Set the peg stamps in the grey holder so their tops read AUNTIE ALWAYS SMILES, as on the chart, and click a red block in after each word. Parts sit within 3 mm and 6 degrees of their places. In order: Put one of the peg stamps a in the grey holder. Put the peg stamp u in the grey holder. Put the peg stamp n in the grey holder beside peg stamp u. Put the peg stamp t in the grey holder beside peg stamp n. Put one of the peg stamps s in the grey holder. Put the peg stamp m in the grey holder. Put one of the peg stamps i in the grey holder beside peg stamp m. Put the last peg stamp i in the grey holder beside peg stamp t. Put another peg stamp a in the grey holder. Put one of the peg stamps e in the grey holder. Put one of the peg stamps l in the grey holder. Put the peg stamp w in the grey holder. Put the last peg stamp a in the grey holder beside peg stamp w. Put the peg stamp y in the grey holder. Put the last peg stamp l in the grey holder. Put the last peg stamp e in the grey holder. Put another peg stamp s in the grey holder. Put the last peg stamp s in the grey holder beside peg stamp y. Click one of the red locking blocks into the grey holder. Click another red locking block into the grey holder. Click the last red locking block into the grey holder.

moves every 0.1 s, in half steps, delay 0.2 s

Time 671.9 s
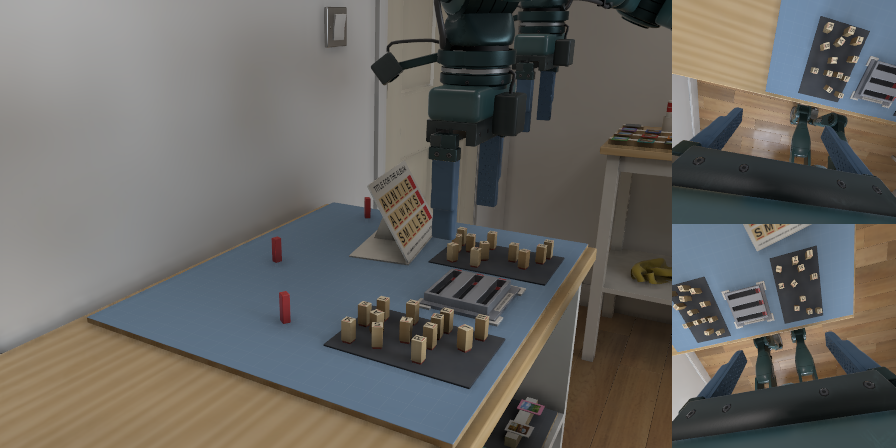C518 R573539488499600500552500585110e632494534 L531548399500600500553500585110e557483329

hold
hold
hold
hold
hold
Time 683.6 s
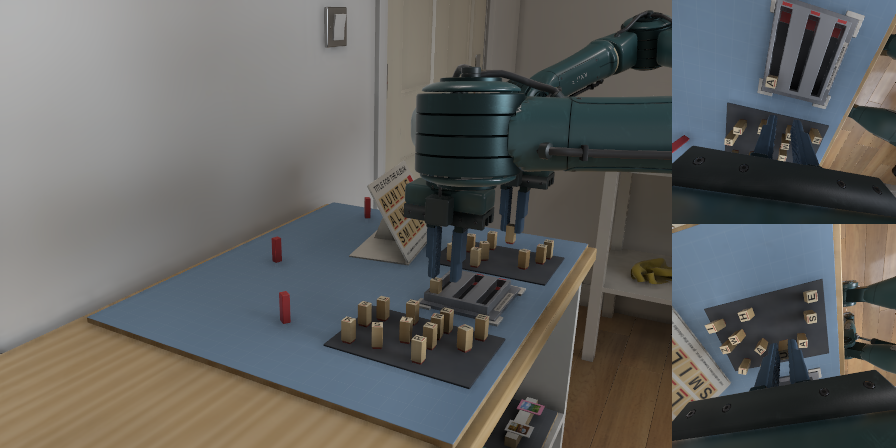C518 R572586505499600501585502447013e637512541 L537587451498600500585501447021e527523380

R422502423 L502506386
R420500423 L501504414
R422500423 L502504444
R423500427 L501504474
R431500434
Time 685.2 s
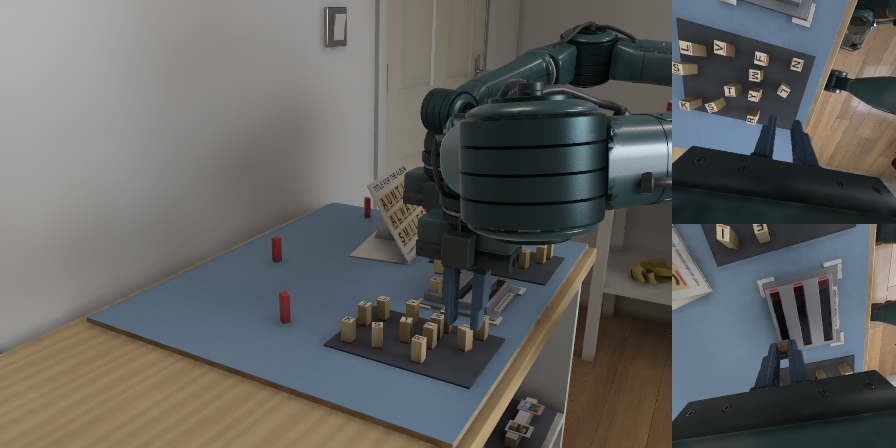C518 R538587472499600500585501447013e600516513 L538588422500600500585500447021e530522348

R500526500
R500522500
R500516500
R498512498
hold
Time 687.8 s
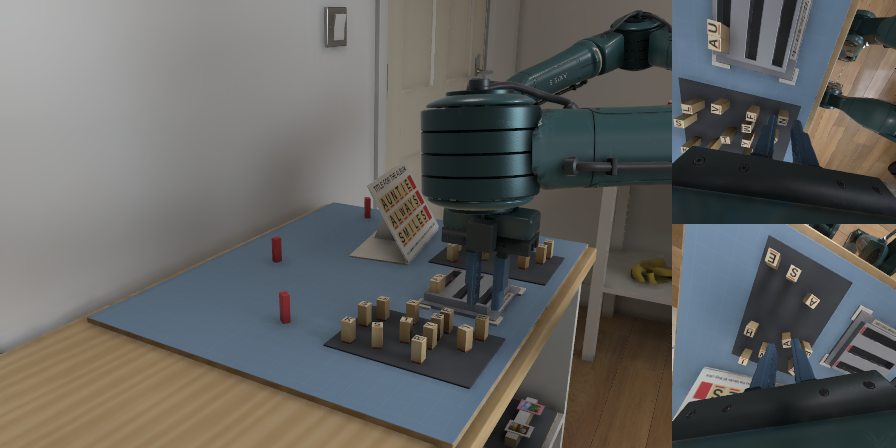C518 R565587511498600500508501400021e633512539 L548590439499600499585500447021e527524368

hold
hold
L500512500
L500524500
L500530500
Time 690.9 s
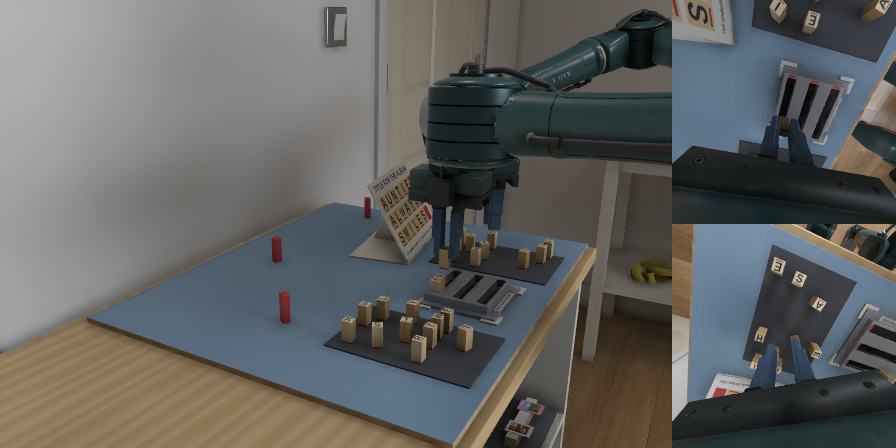C518 R567587514499600501503501400021e635511540 L541587475499600500585501447013e532524401

L500532500
L502530500
L502524502
L500520500
L498516500
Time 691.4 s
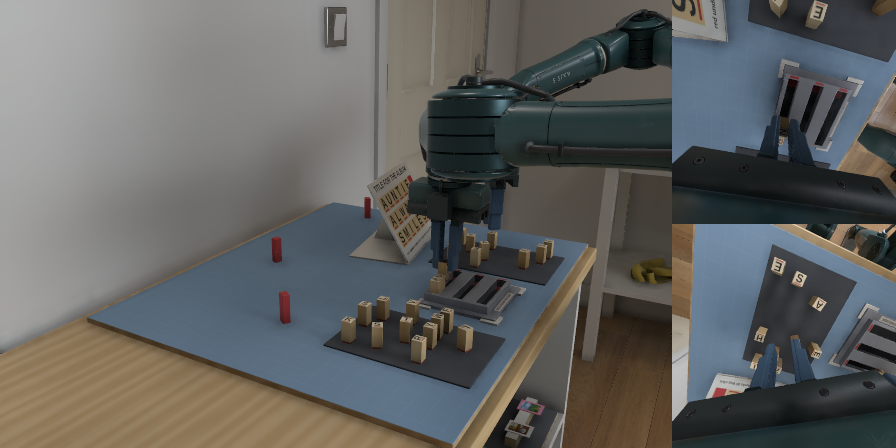C518 R567587514499600500503501400021e635511540 L541593475499600499585501447013e533527401

L498514498
hold
L498502498500500500510
L498500498500500500508
hold
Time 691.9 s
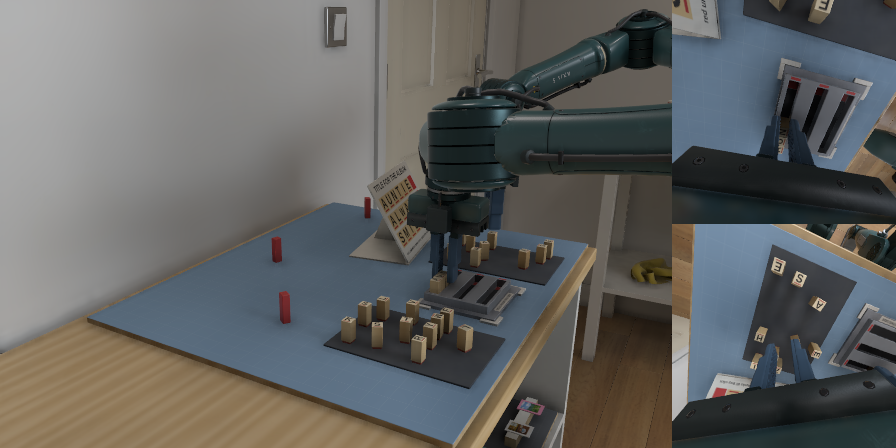C518 R567587514499600500503501400021e635511540 L541597475499600499585501447013e533529401

hold
L500498500
L500488500
L500476498500502500500
L496470485500514500500
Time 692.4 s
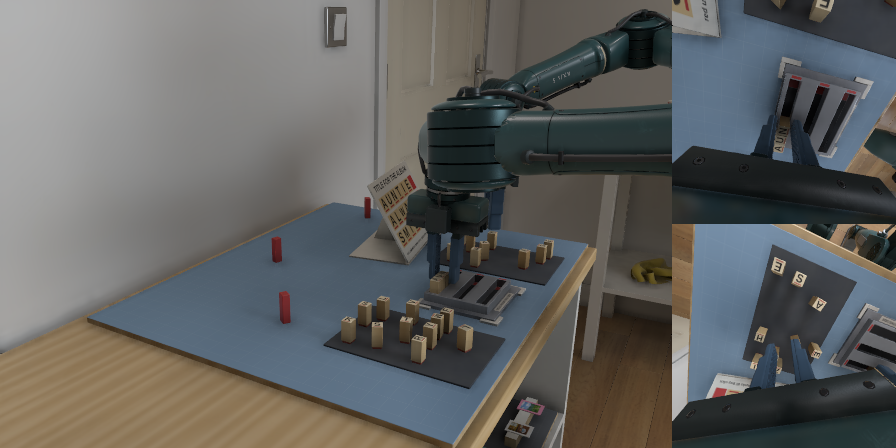C518 R567587514499600500503501400021e635511540 L541596475499600499585501447021e533529401

L487470470500532500500
L472482443500560500500e480478442
L463494418500584500500
L456500401500600500500
L455500397498608500500
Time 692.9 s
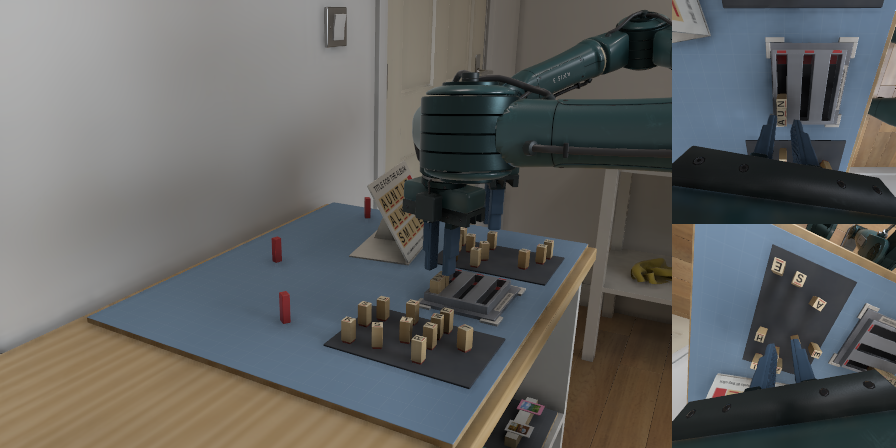C518 R567587514499600500503500400021e635512540 L537590466499600500563501423021e530525394

L455500399498606500500e494494405
L460500407498598500500e500488407
L469502430500574500500
L480502458500546500500
L490498481498522500500
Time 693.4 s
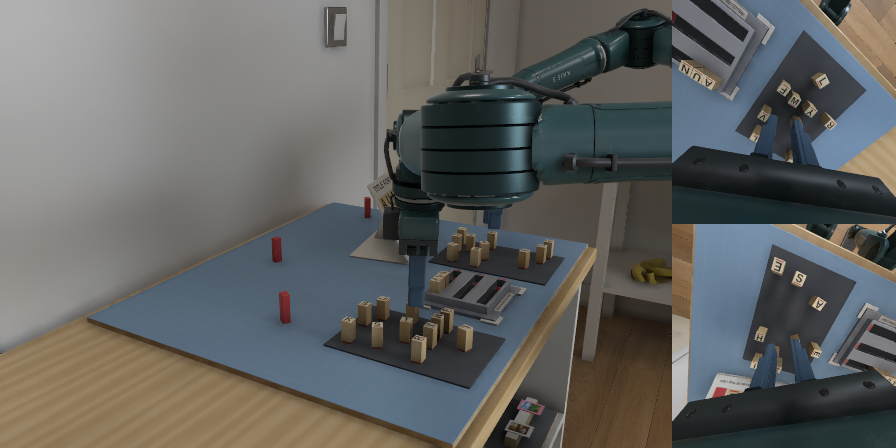C518 R567587513499600501503501400021e635511540 L525590440499600499478499403021e527523368

L499500494498508500500
hold
hold
L500512500
L500524500
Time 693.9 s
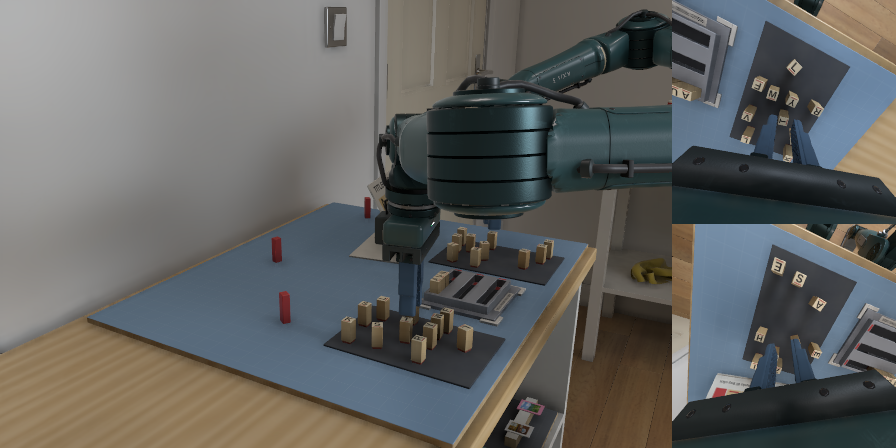C518 R567587514499600500503501400021e635512540 L524590437499600499463499407021e527523362

L500530500
L498528500
L500520500
L500510502502500500479
hold
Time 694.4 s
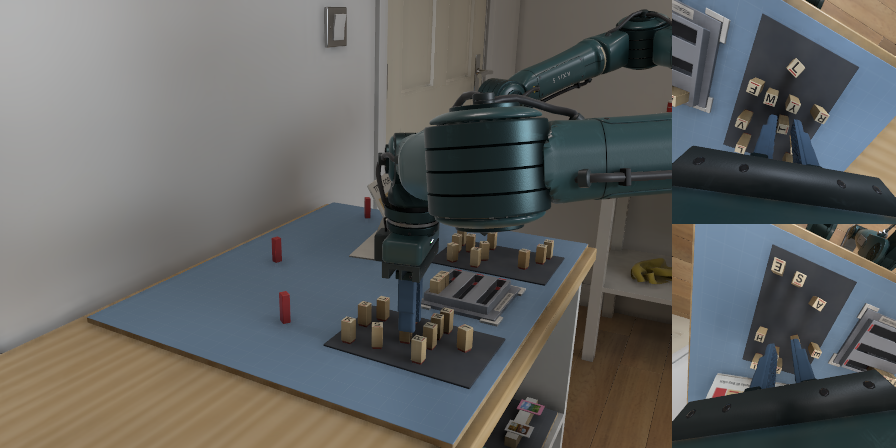C518 R567587514499600500503501400021e635512540 L523596436500600499463499407021e527526363

hold
hold
hold
L500492500
L502480502500498500500
L506464515500486500500
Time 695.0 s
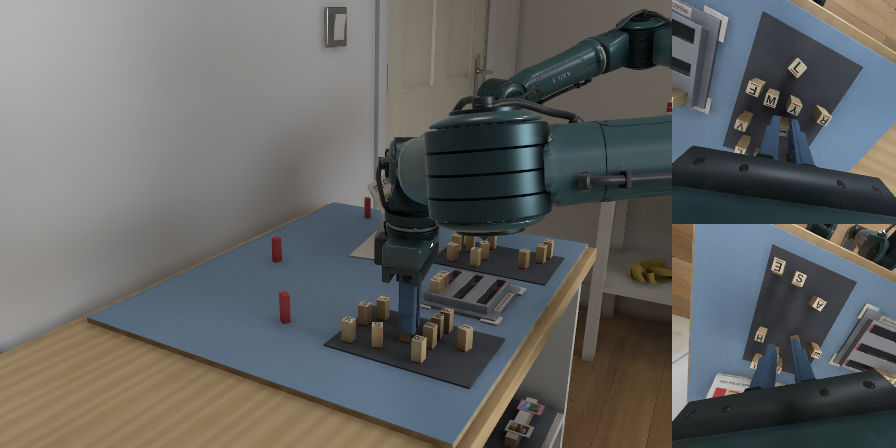C518 R567587514499600500503501400021e635512540 L523597437499600500463500407013e527526363

L515454532498468500500
L529460564498440500500e493478562
L541472591500416500500
L549486608500400500500
L551496610502394500500
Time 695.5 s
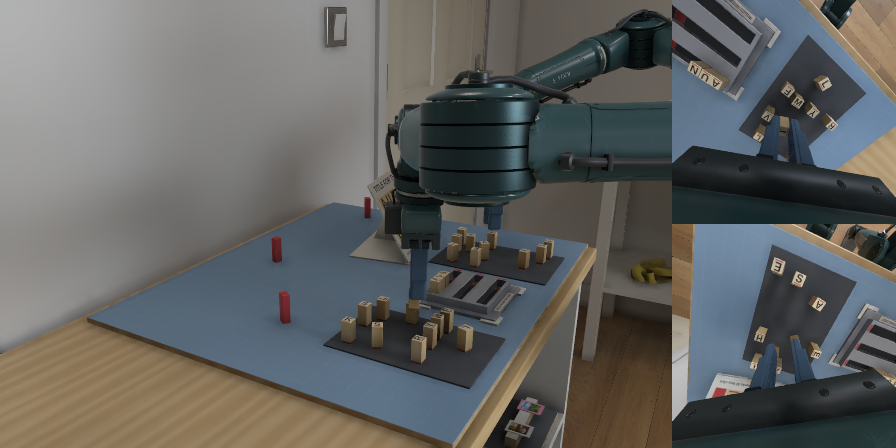C518 R567587513499600501503501400021e635512540 L528588446499600499495499400013e526523369

L551502610502394500500e520500611
L546500599500404500500e528498598
L534498576500426500500
L523500549502452500500
L510500521502476500500
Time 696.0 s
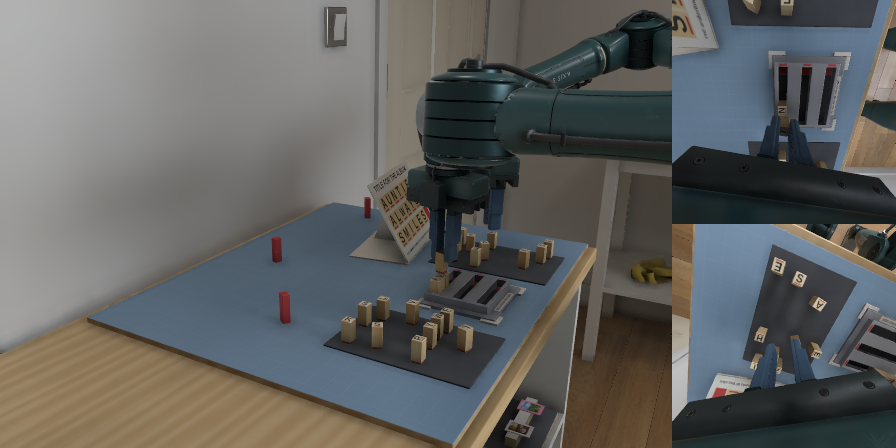C518 R567587514499600501503501400021e635512540 L541587474499600499575500434013e531522398

hold
L500500500
hold
L500502500
L500512502
L500524502
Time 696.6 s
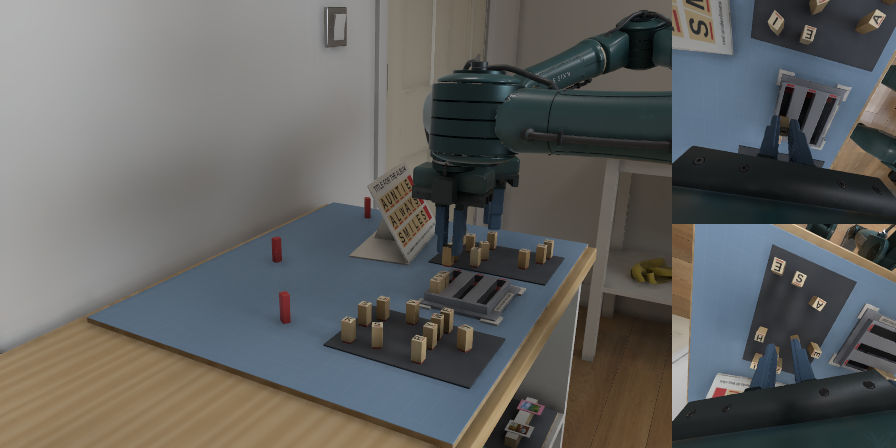C518 R567587514499600501503501400021e635512540 L543587478499600500585500447013e534523404

L500530500
L500530500
L500526500
L500522500500500502500
L500518498
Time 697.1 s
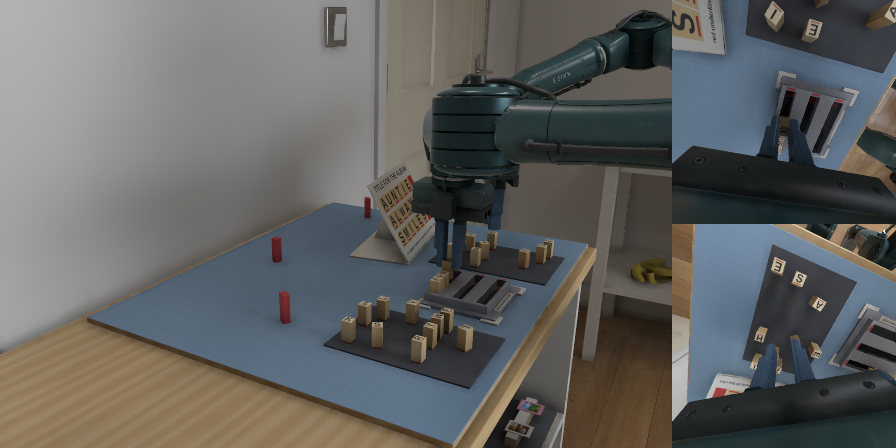C518 R567587514499600501503501400021e635512540 L543593478499600500584500446013e534527404

L498514498
hold
L496502498500500500510
L496500498500500500508
L498500498
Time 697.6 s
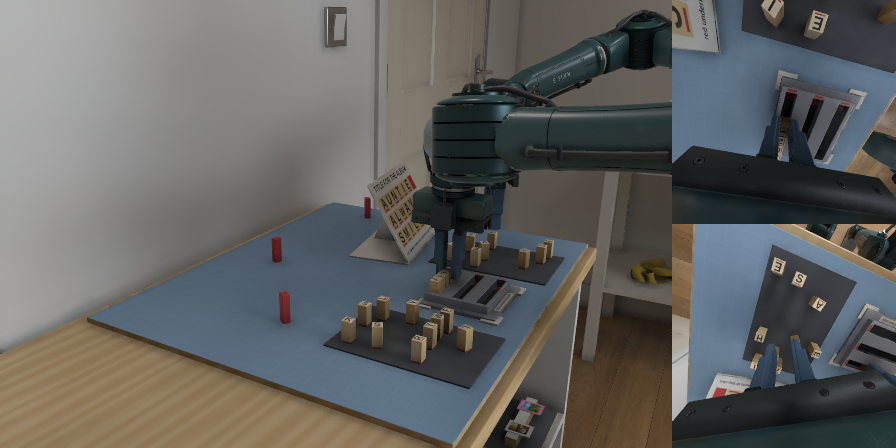C518 R567587514499600501503501400021e635512540 L543596478499600499584501446013e534529405

hold
L500496500
L500478500
L498456498
L489444491
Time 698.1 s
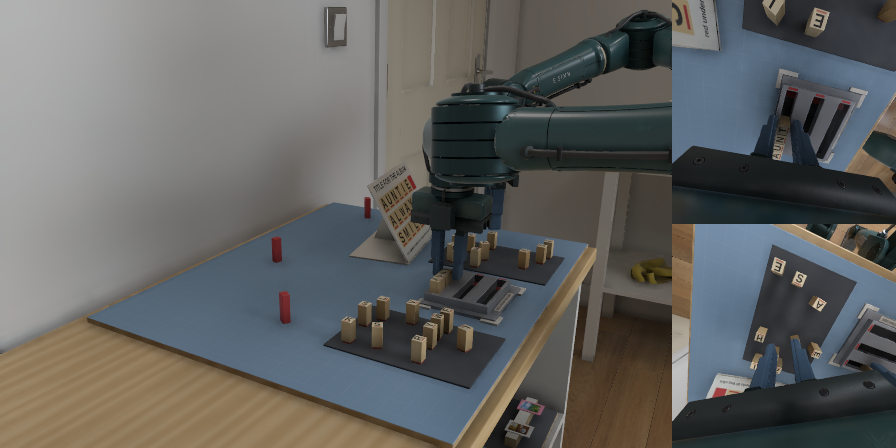C518 R567587514499600500503501400021e635512540 L543596478499600499584501446021e534529404

L474448477e487466474
L450470456500498500500
L428494436
L416512425500498498500
L410518422
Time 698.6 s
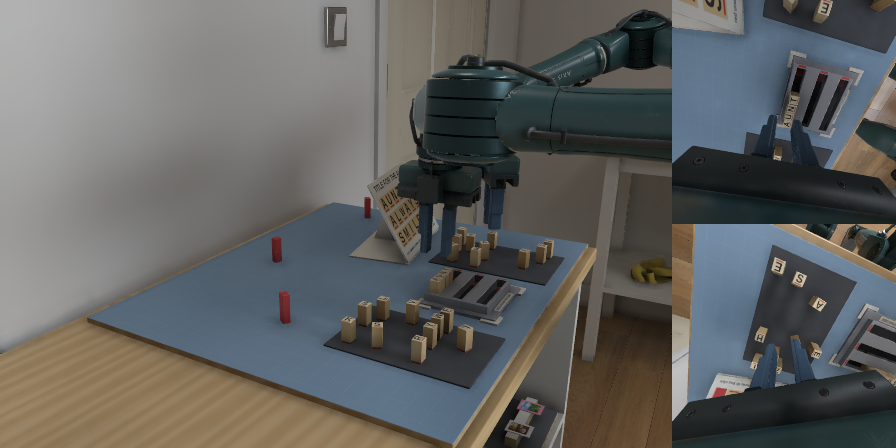C518 R567587514499600500503500400021e635512540 L535585471498600500585501447021e531522398

L416520425498498500500e489504436
L421520429498496502500e492498445
Re500504500 L441514449e496502459
L461508468
L483502486500500500500
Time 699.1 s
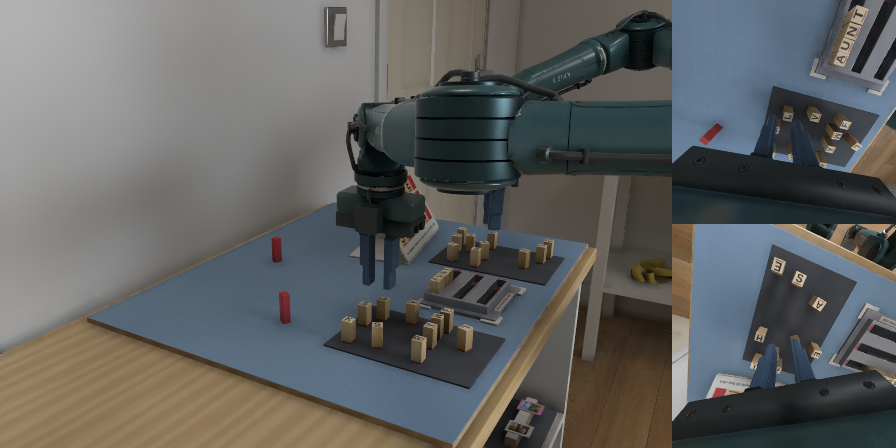C518 R567587514499600501503501400021e635512540 L513590452499600499586500449021e527524380

L494502495
hold
hold
L500512500
L500524500
L500532500
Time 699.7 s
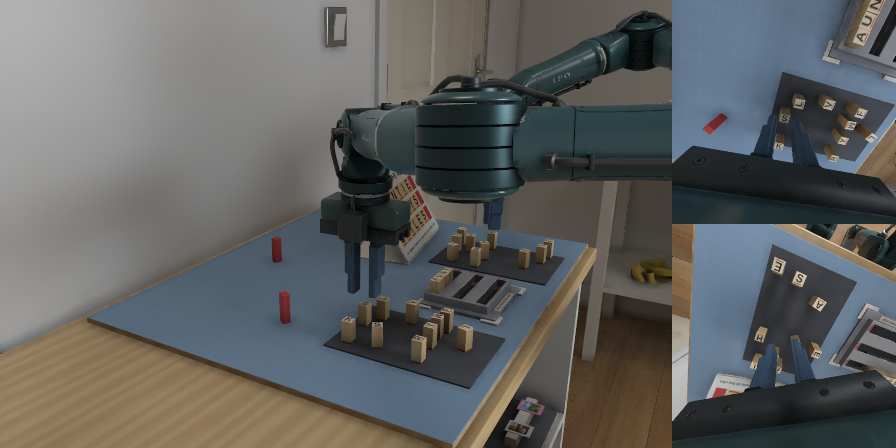C518 R567587514499600500503501400021e635512540 L509590449499600499586500449021e527524377

L500528500
L500520500
L500512500500500500479
hold
hold
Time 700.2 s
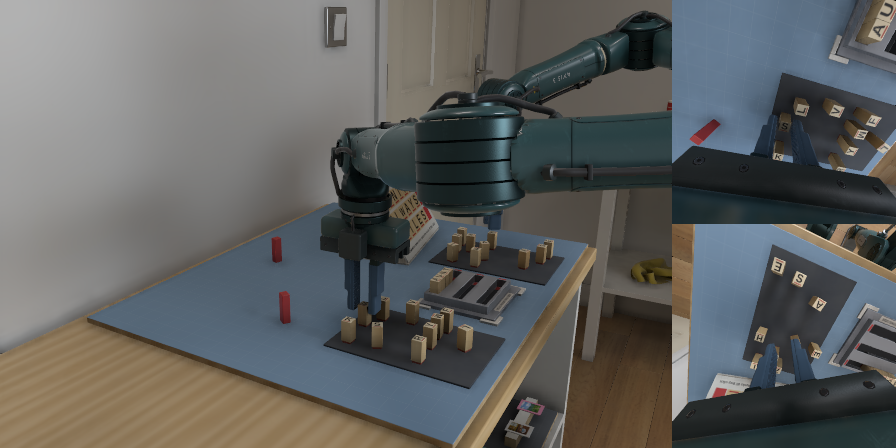C518 R567587514499600500503501400021e635512540 L509597449499600499586500449021e527528377

hold
L500496500
L500478500
L502456500500498500500
L512446503500488500500
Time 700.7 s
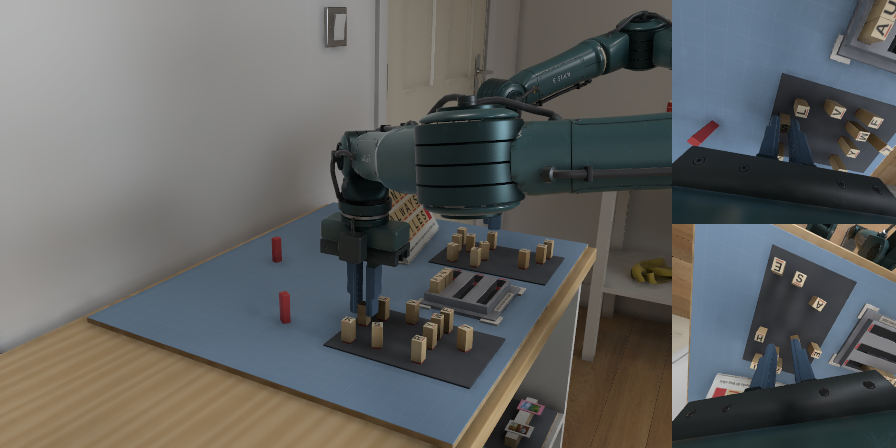C518 R567587514499600500503501400021e635512540 L509597449499600499586500449013e527528377

L527448507500472500500
L551468512500448500500e498480500
L571490516500428500500e501488506
L582502519500414498500e500496514
L590504522500406498500e500500520
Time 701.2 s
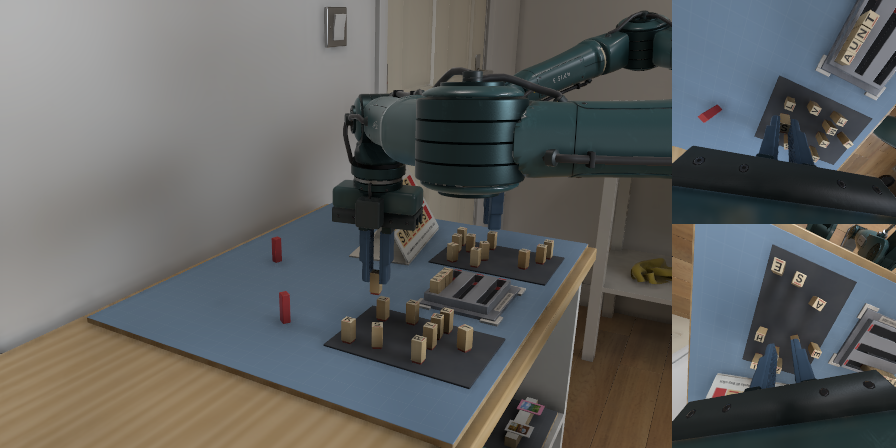C518 R567587514499600500503500400021e635512540 L515586451499600499595501469013e527523376

L592504522500406500500e501500524
L590504522500406500500e503502530
L586504521500408498500e503502532
L578504519500416498500
L559502514500438500500
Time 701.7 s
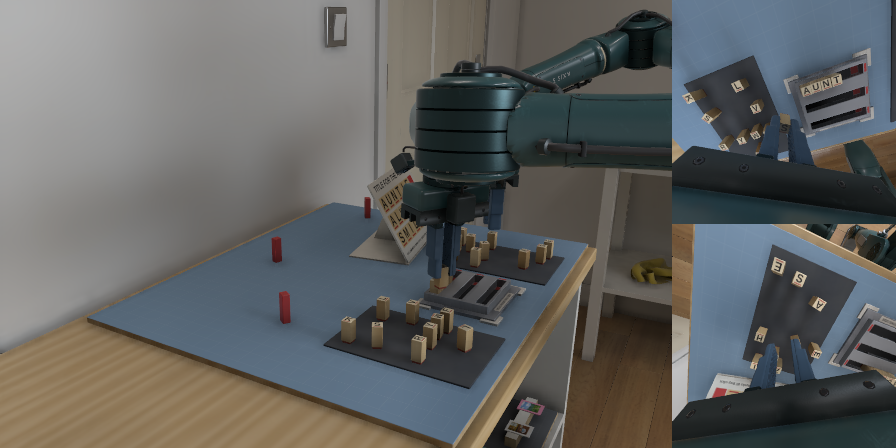C518 R567587514499600500503501400021e635512540 L539586456498600499587502549013e527522382

L537500508502460500500
L518500504502480498500
L506500501500494498500
hold
hold
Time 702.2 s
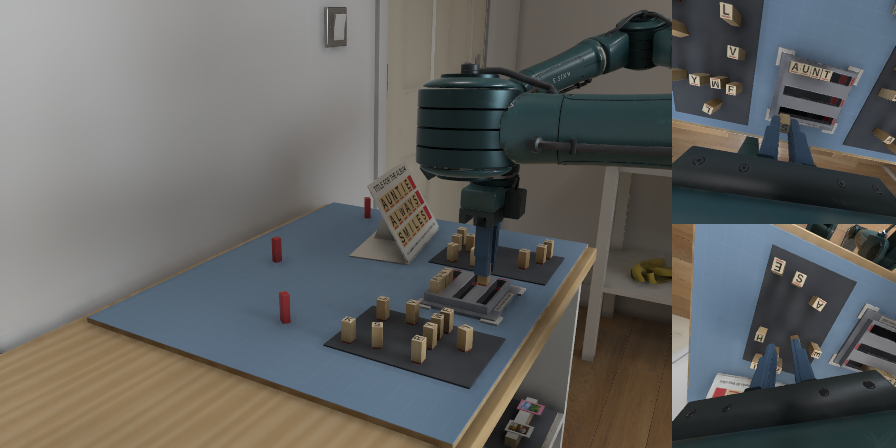C518 R567587514499600500503501400021e635512540 L552587459499600500554501584013e528523388

R495502508500486500500 L500512500
R488502519500466500500 L500524500
R478504534500438500500 L500532500
R471506545500414500500 L500530500
R468508553500402500500e487508495 L500526500
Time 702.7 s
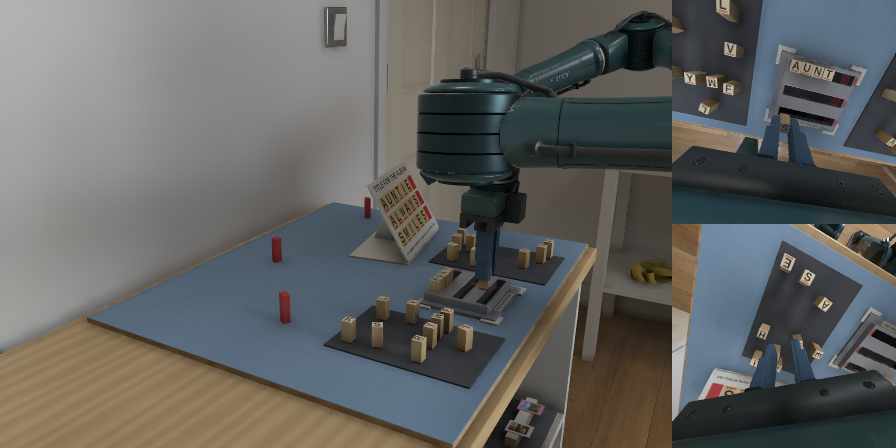C518 R566587515499600500514501401021e634512540 L553589459499600499553501585013e528524388

R468508553500402500500 L498520500
R476504540500426500500 L498516500
R485504525500452500500 L500514498
R493502511500476502500 L498508498
L498502498500500500510
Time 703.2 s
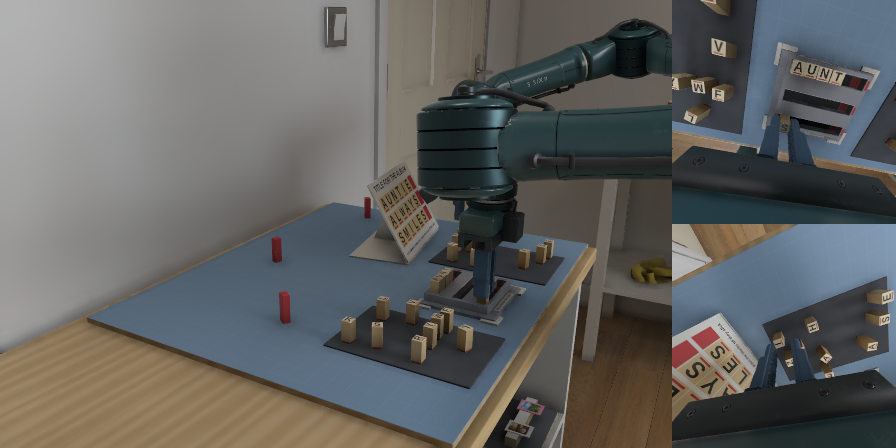C518 R558589528500600500580500440021e631516539 L552596459499600499553501584013e529528388

L498500498500500500508
hold
hold
L500496500
L500476500
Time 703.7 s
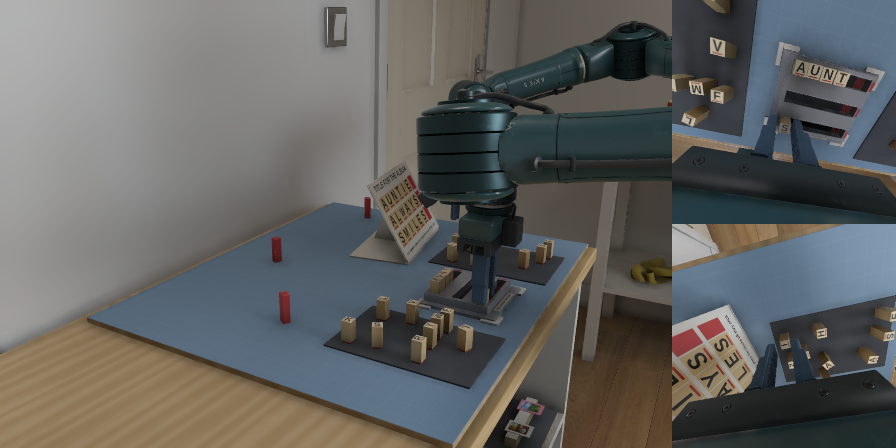C518 R557589529499600500586501448021e631516539 L552597458499600500553501585021e528528388

L498456500500498502500e498468500
L495444493500486500500
L489448487500472500500
L478470478500446500500
L467494466500422500500
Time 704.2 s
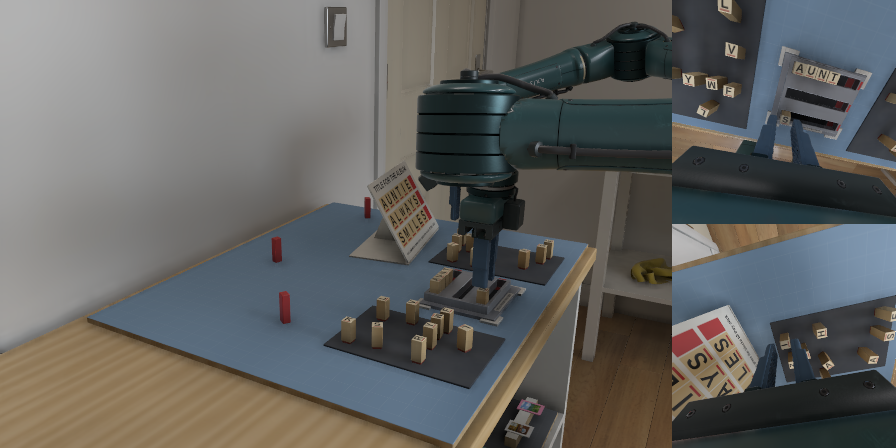C518 R558589529499600500586501448021e631517539 L552589458499600500550501587021e528523387

L462508460500406500500
L458512457500400500500e495504451
L458514457500398500500e497500451
L460516458500398500500
L462516460500402500500
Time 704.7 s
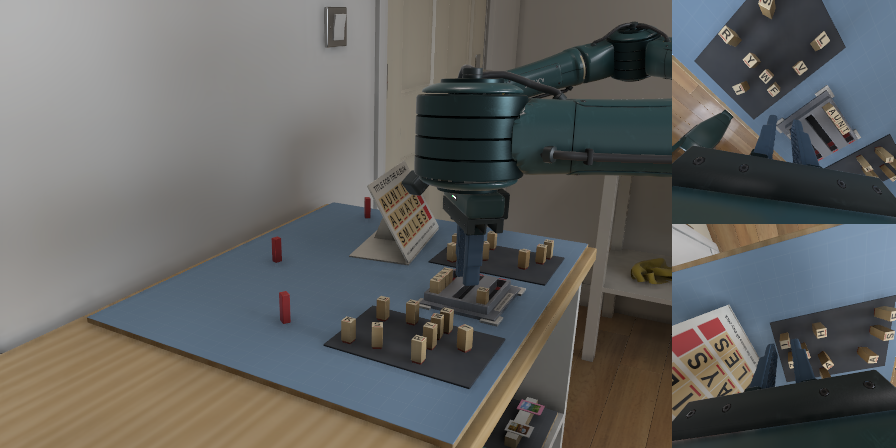C518 R557589529499600500586501448021e631516539 L543586449499600499482500598021e527522376

L464512464500412500500
L471510473500434500500
L482508482500456500500
L493504491500478500500
L498500498
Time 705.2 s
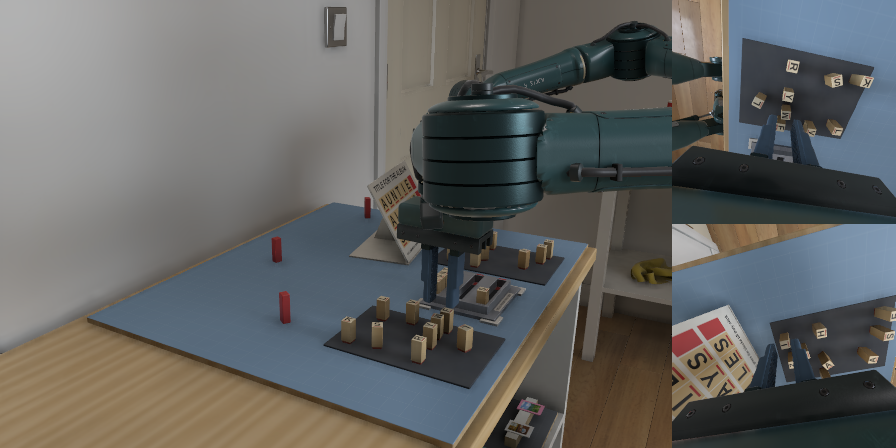C518 R557589529499600500586501448021e631516539 L533590439499600499416500554021e527525365

hold
hold
L500510500
L500522500
L500530500
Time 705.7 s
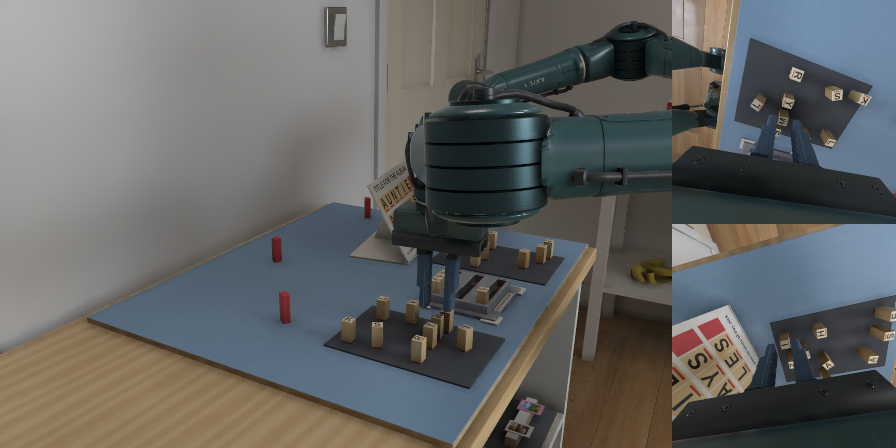C518 R557589529499600500586501448021e631516539 L532591438499600499411500545021e527525364

L500530500e500504502
L500522500e500502502
L500510500500500500479
hold
hold
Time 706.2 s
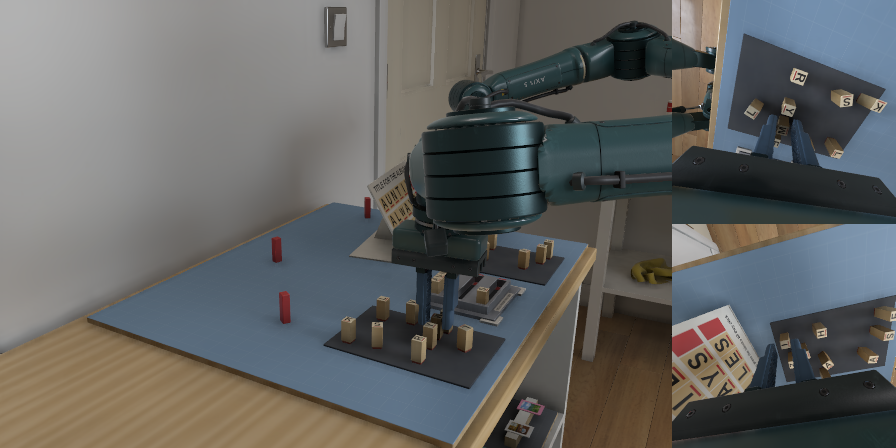C518 R557589529499600500586501448021e631516539 L532597438499600499411500546021e527527365

hold
L500496500
L500480500
L500462500
L500452500
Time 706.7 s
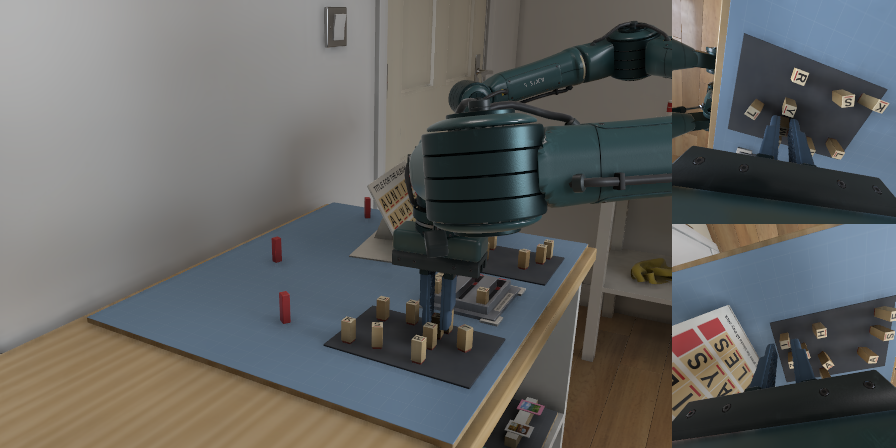C518 R557589529499600500586501448021e631516539 L533597438500600499411500546013e527527365

L500454500500502500500
L504472504500514500500
L507490509500530500500
L512498515500556500500
L518500522500580500500e497494524
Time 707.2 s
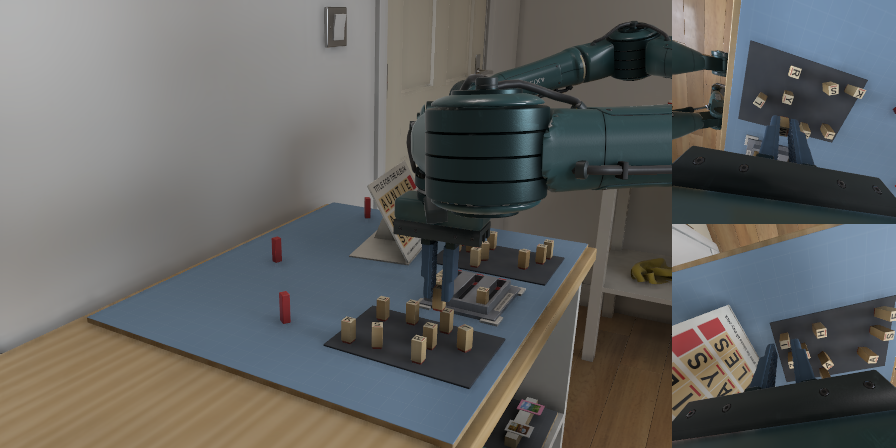C518 R557589529499600500586501448021e631516539 L533587439499600499414500552013e527523364

L523500527500594500500e497492530
L525500527500602500500e499496530
L525502527500604500500e499500530
L525500527500604500500e501500532
L523500527500602500500e501500532
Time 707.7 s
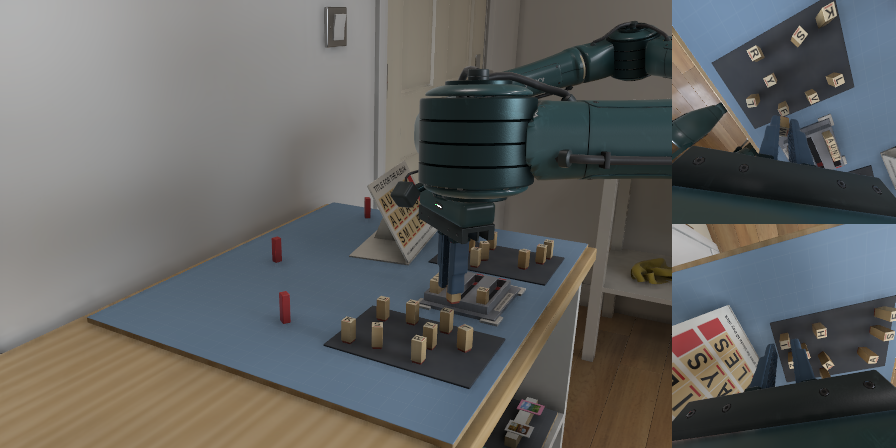C518 R557589529499600500586501448021e631516539 L538587445499600499477500597013e526522370

L525500527500602500500e501500532
L525500529500606500500e502498534
L525500529500606500500e502500534
L523500527500606500500e505500533
L525500527500604500500e505500533
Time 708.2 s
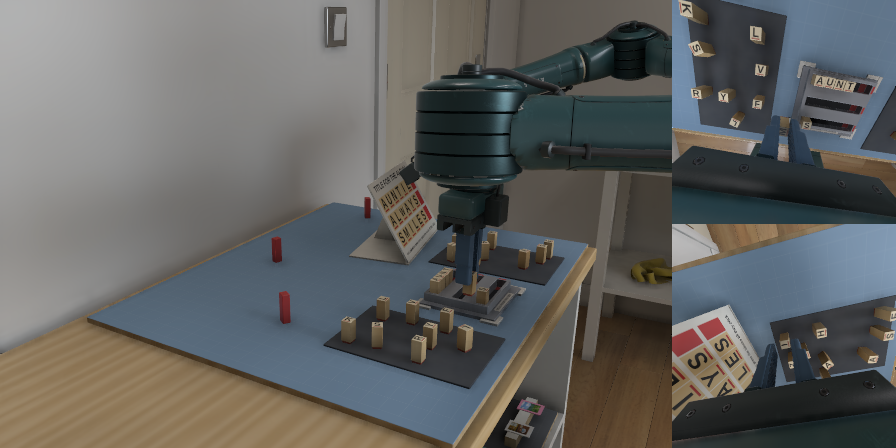C518 R557589529499600500586501448021e631516539 L545587452499600499566501575013e527522379

L525500527500604500500e505500533
L523500527500602500500e507498533
L521500526500598500500
L522500524500590500500
L516500518500568500500
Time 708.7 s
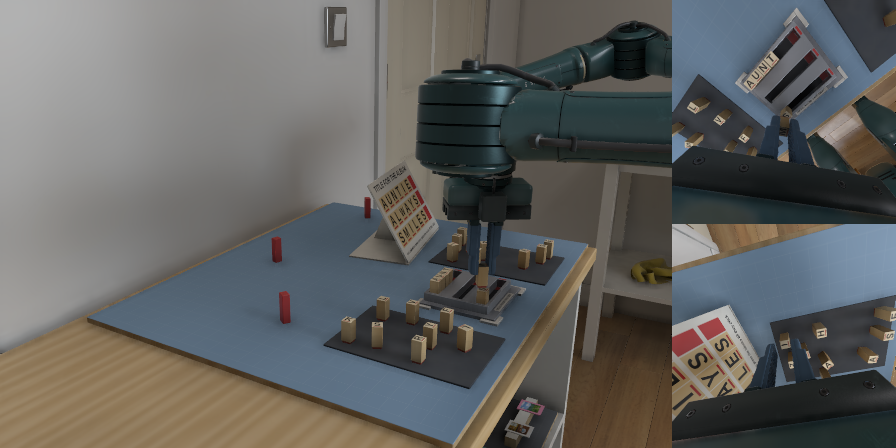C518 R557589529499600500586501448021e631516539 L552587459499600499599501490013e528522388

L511500511500546500500
L504500504500522500500
L502500502
hold
hold
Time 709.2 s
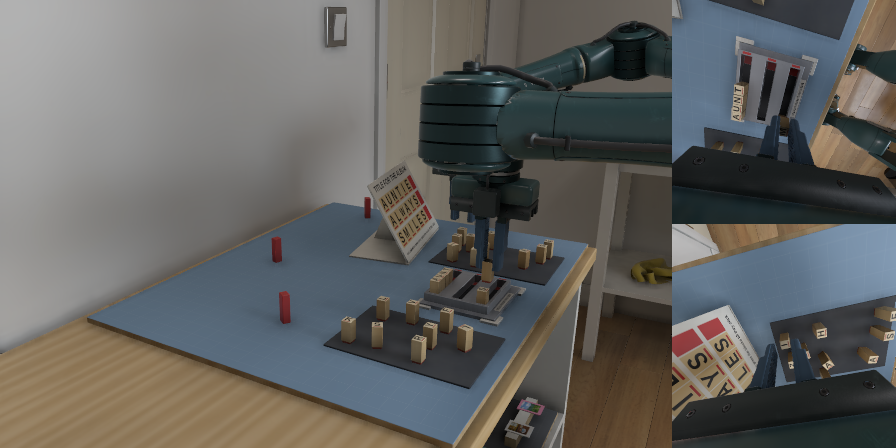C518 R557589529499600500586501448021e631516539 L555587463499600499585500447013e529523393

L500512500
L500524500
L500532500
L500530500
L500526500
L500520500
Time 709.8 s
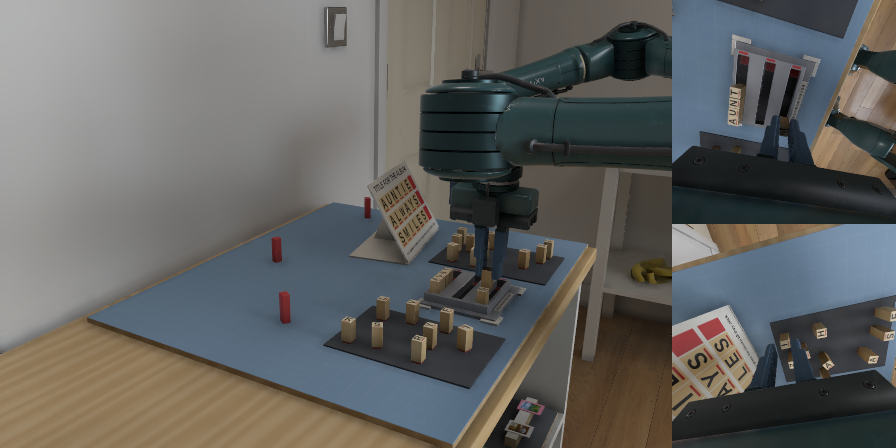C518 R557589529499600500586501448021e631516539 L555591463499600499585500447013e530525393

L500516500
L500512498e500498500
L498508496
R500502500 L498502496500500500510
R500512500 L498500498500500500508
